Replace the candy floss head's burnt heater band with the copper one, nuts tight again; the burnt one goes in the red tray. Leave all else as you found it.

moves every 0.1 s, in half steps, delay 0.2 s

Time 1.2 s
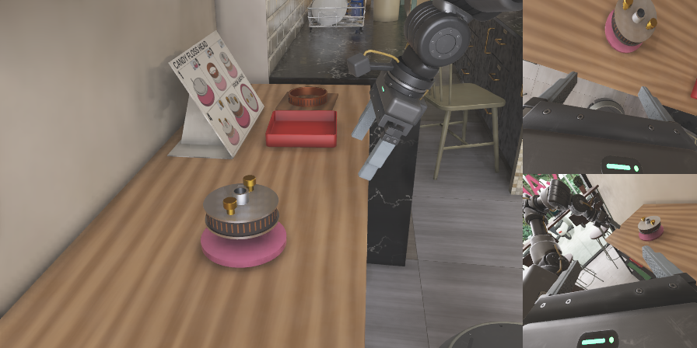C527 R598546511444529423428528563110e640536626 L537586431459590515507487599110e591511366

hold
B502500504
B506500514
B512500527
L498502499 B518501541
L497502498 B523501553
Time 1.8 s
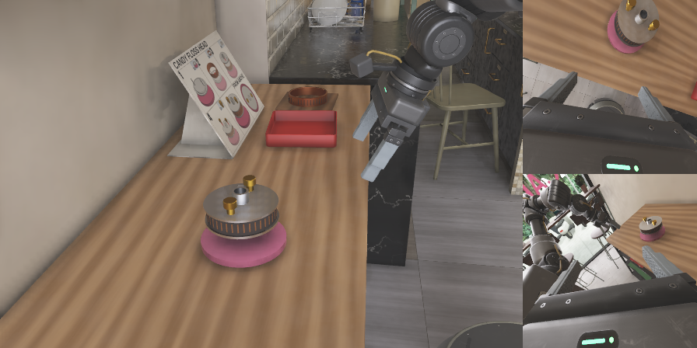C527 R595546509447529421425528560110e632536626 L537585427458590513504487599110e594511364

R495502497 L498502496 B527502561
B531502568
B533502573
B533502574
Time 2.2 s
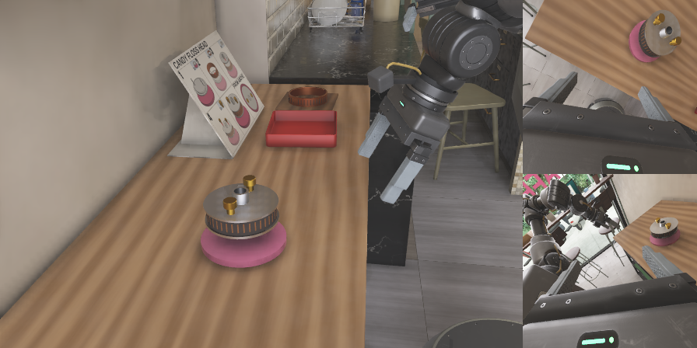C527 R582547498462529412416528546110e597536620 L540586406457590506485487598110e608511356

B533502574
R503498499 B532502572
B529502565
B524502555
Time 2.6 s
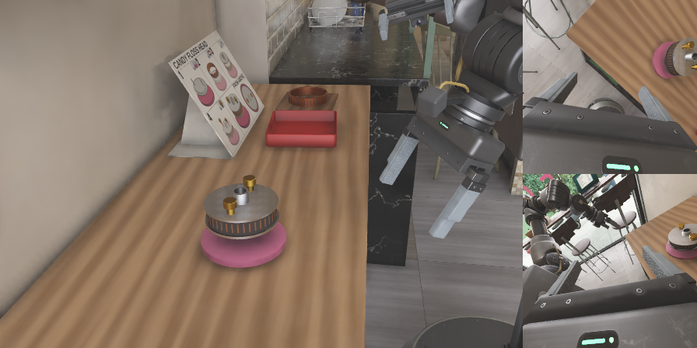C527 R568547483482529406408528526110e557536605 L548586384457590496464487593110e625511349

B520501544
B515501532
L501498503 B509501518
hold
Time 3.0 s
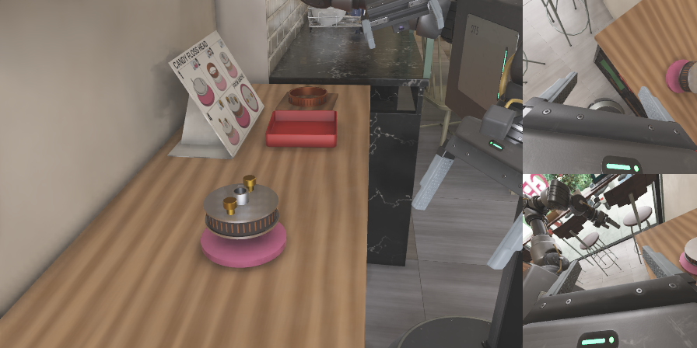C527 R562547471495529405405528513110e534536591 L555586371458590490452487587110e636511347

R502500504 L501498503
L501498503
hold
hold
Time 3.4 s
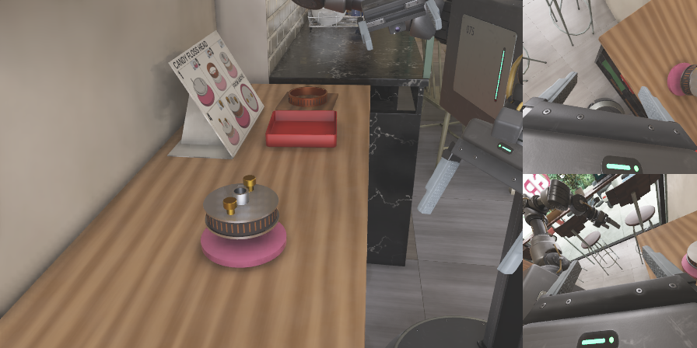C527 R562547471496529404405528512110e532536590 L555586370458590490451487586110e637511347

R476526518513506491500 B500500500
R456552539526512486500
R442570558535518479500
R435578565538522477500
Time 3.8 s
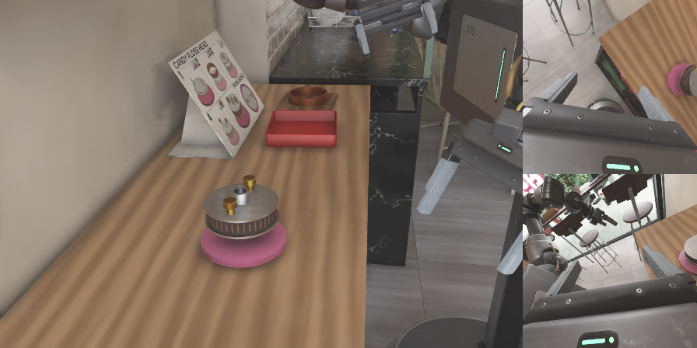C527 R557552474494537407407531519110e534536593 L555586370458590490451487586110e637511347

R429582566540526478500
R429582566541528481500
R428582568542530482500
R428582568541532484500
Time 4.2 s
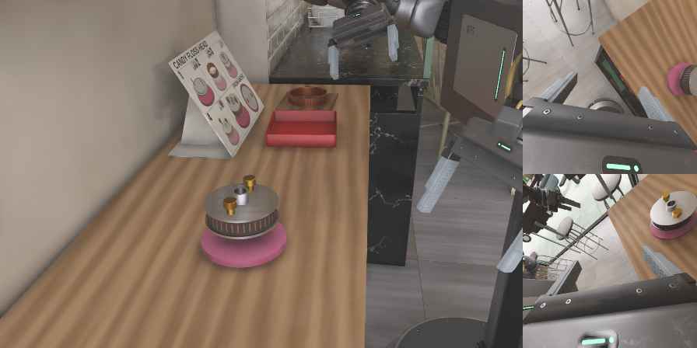C527 R543568488487563423417536543110e537535600 L555586370458590490451487586110e637511347

R430580569539534487500e499484487
R430580569538536489500e496484481
R430578569536538492500e496478476
R430578569537540495500e499462471
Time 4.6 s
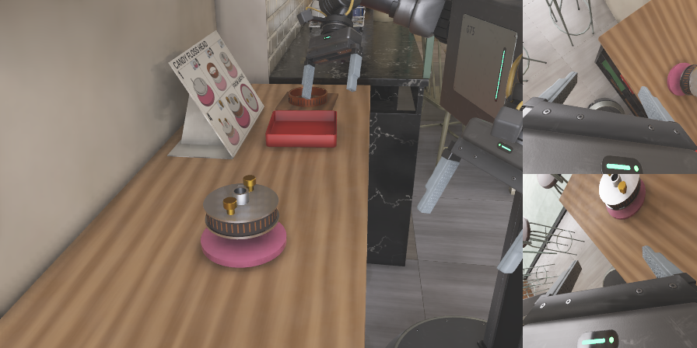C527 R528585502480583448435528570110e537533599 L555586370458590490451487586110e637511347

R429576571536540499500e499456461
R432572568535538501500e495460452
R443558556527532503500e495468456
R456544543521524504500e495472459
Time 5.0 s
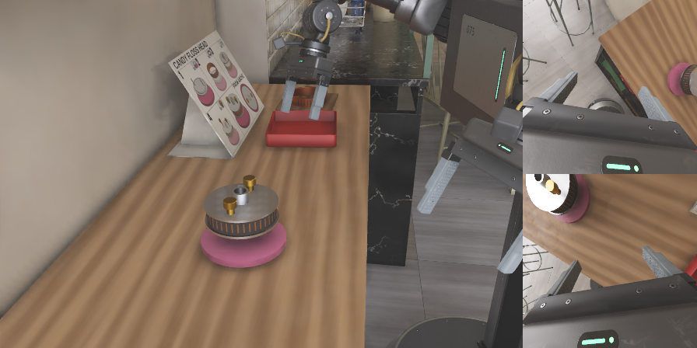C527 R512603518471593480460507592110e536526592 L555586370458590490451487586110e637511348

R475524524512514503500e497482472
hold
hold
hold
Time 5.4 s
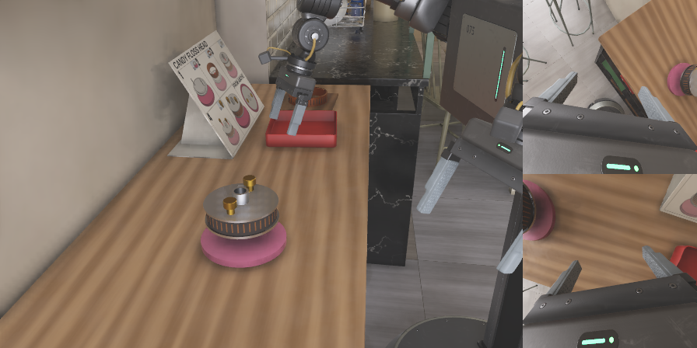C527 R507607522468594489469500595110e536522587 L555586370458590490451487586110e636511347

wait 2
L500502500
L501504498502502501500
L504508498504504500500
L502510497506506502500
